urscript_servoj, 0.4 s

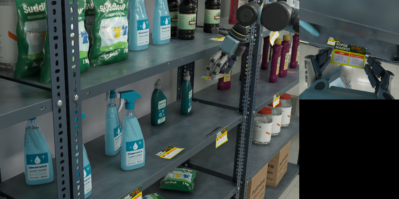R joints -53 -16 76 -3 65 7, 572 390 1168, 28 31 -91, 73 -69 -1, 107. Camera -942 878 1571, 94 -14 -31, -14 -99 2
servoj([-0.9216, -0.2801, 1.3327, -0.0525, 1.1297, 0.1212])
rq_move(27)

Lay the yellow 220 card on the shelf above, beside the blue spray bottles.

servoj([-0.9538, -0.2584, 1.1026, -0.0683, 1.1283, 0.1570])
rq_move(37)
